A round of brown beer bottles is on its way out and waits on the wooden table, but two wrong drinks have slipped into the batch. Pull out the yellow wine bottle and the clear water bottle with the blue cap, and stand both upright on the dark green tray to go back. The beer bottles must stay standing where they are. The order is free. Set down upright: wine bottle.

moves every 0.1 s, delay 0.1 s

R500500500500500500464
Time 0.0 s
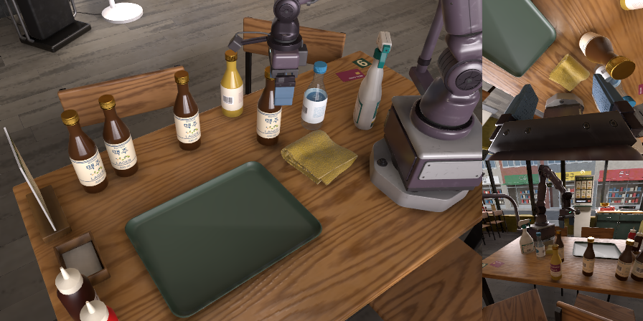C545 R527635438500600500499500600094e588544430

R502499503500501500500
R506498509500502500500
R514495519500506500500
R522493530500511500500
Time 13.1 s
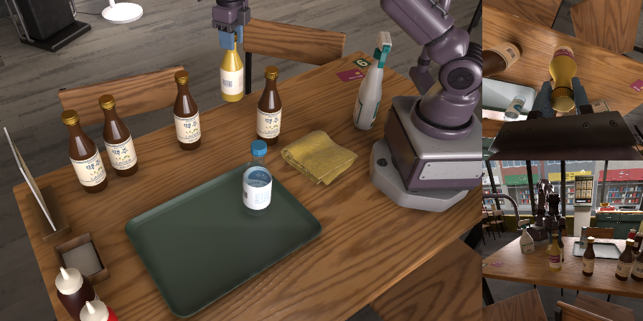C545 R500637493500600500549500587032e562571455

R497498480
R496498470
R494498459
R493497452
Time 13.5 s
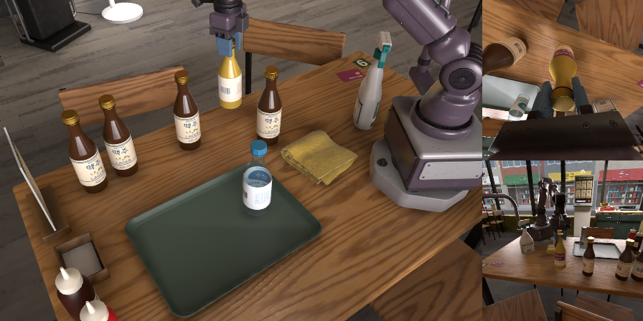C545 R498638483500600501549500587032e562568451

R492497448
R492498447
R493498446
R493498446
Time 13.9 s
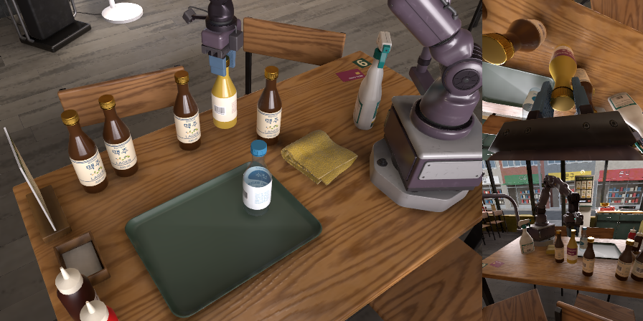C545 R494638461500600500549500587032e562564441

R492498447
R492498447
R493498447
R493498446499500500500
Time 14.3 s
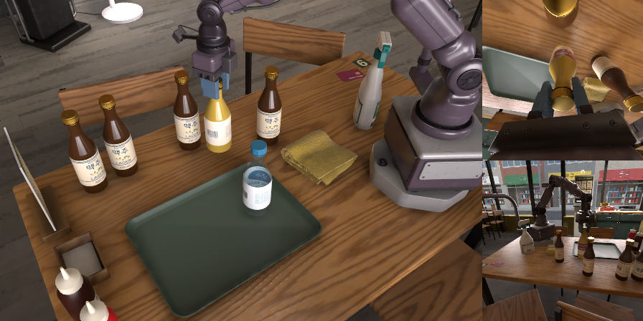C545 R490637438500600500549500587032e561563431

R492498446
R492498446
R492498447
R492499447
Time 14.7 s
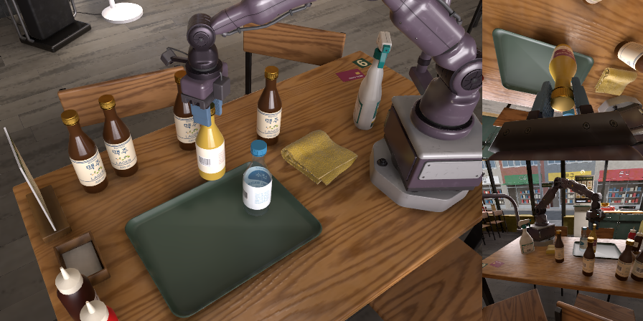C545 R487637415500600500549500587032e559565421

R492501447
R493505450
R495513461
R496521474
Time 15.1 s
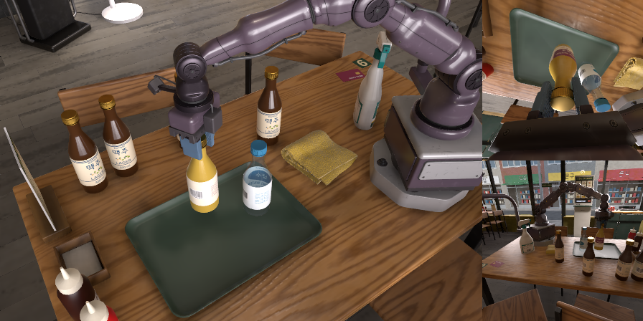C545 R483640393500600500549500587032e555572411

R498522487
R499518495
R500513499
R500508500
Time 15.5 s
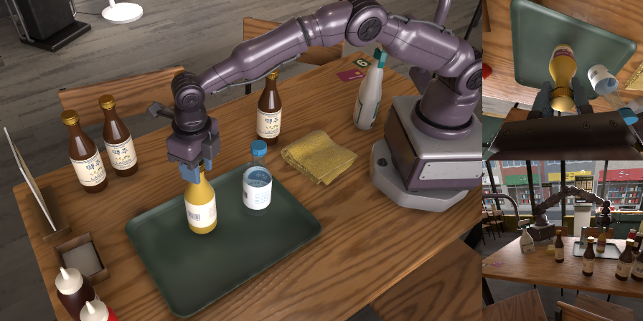C545 R482649388500600500549501587032e552578407

R500503501
hold
hold
R500502500501500500540
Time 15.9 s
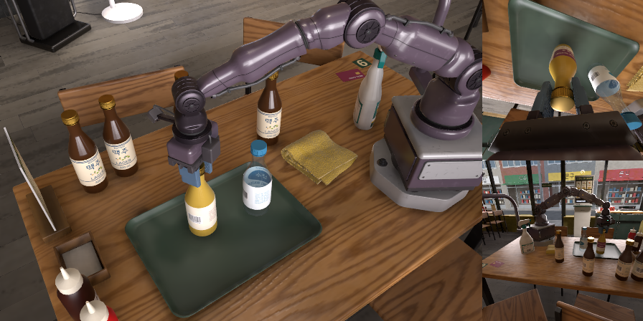C545 R482650388500600499549501587032e552579407

R500502500501500500540
R500502500500500500538
hold
hold
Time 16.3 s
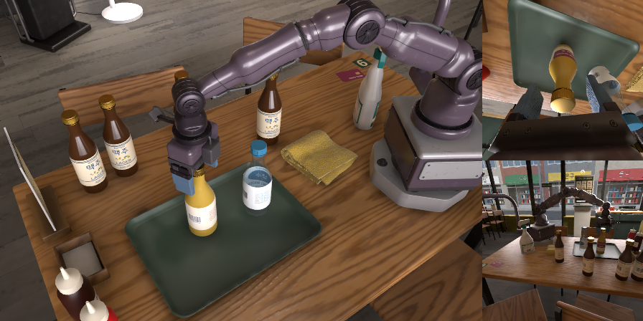C545 R482651388500600500549500587076e552580407

hold
R500499500
R500494500
R500487500
R500474500
R500464500
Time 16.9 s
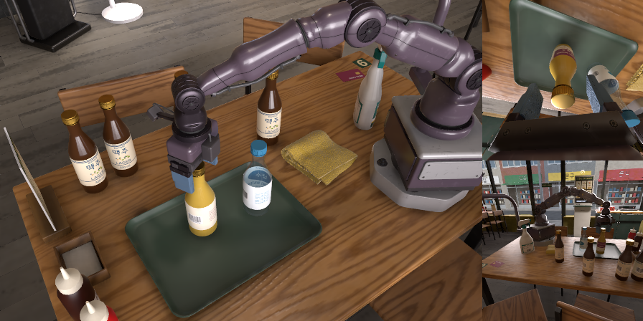C545 R482648388500600500549501587076e552579407

R500459501
R500461501
R500470500
R500482500
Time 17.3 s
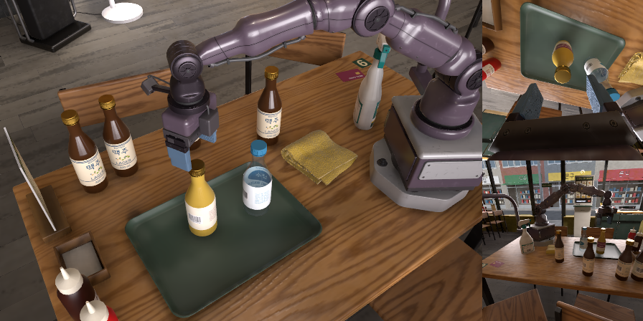C545 R482632388500600500549501587076e555574408

R500492500
R500497500
hold
hold
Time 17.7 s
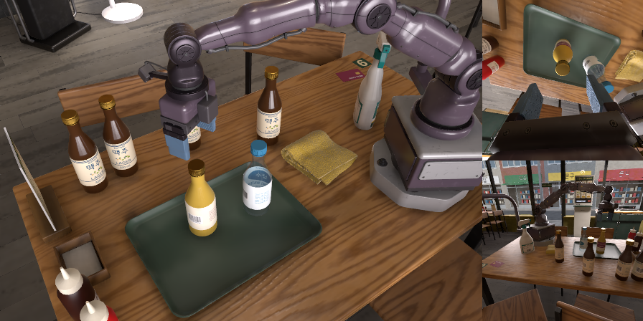C545 R482627388500600500549500587076e555574408

hold
hold
hold
hold
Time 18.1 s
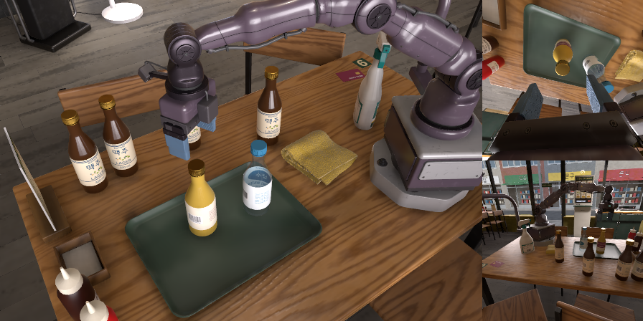C545 R482627388500600500549500587076e555574408

hold
hold
hold
hold
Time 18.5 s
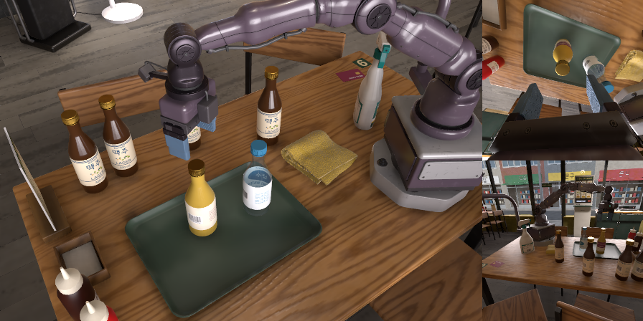C545 R482627388500600500549500587076e555574408

hold
hold
hold
hold
